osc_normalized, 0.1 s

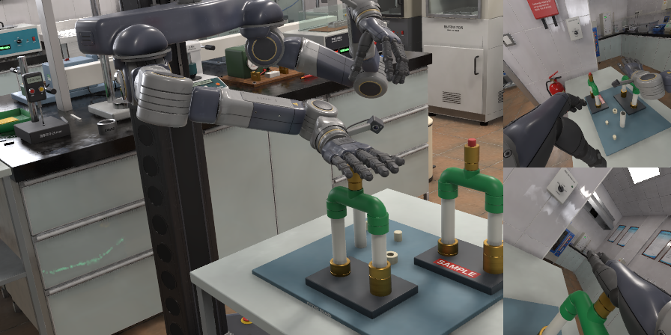R 672 -249 198, 51 -36 -79, 64 -46 62, 30, tips 55 104 74, 26 143 97, 4 154 102, -18 143 101, -40 123 85. L 470 100 327, -1 -43 -90, -97 21 -9, 96, tips 15 12 123, 21 -106 124, 4 -106 125, -13 -107 122, -28 -104 102. Base. Camera 1196 -1114 629, -64 70 -33, 76 65 -10

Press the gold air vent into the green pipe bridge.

[0.004, 0.002, -0.027, 0.000, 0.000, 0.000, 0.37, 0.000, 0.000, 0.000, 0.000, 0.000, 0.000, 0.000, 0.000, 0.000, 0.000, 0.000, 0.000, 0.000, 0.000, 0.000, 0.000, 0.000, 0.000, 0.000, 0.000, 0.000, -1.00, 0.000, 0.000, 0.000, 0.000, 0.000, 0.000, 0.000, 0.000, 0.000, 0.000, 0.000, 0.000, 0.000, 0.000, 0.000, 0.000, 0.000, 0.000]
